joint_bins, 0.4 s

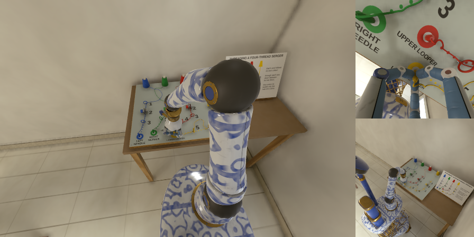R joints -8 18 13 124 -6 38 103, 407 120 796, 1 1 -100, 19 -98 -1, 6, tips 0 -9 133, 10 6 132, -10 6 133. Torso joints 408. Base. Head -6 51. Camera 16 143 1426, 62 -7 -78, -11 -99 0

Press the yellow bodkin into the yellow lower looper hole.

128 126 128 127 129 131 128 0 128 128 128 128 128 128 128 128 128 128 128 128 128 128 128
